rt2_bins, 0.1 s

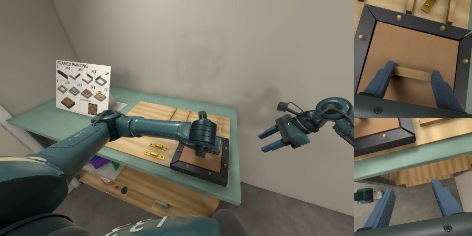R 528 -185 85, 1 51 -86, 100 0 1, 59. L 445 36 60, 51 -2 -86, -1 -100 2, 59. Base. Camera 111 29 462, 74 26 -62, 33 -94 0

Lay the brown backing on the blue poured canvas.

0 128 128 128 128 128 128 118 128 128 127 128 128 128 139 128 128 128
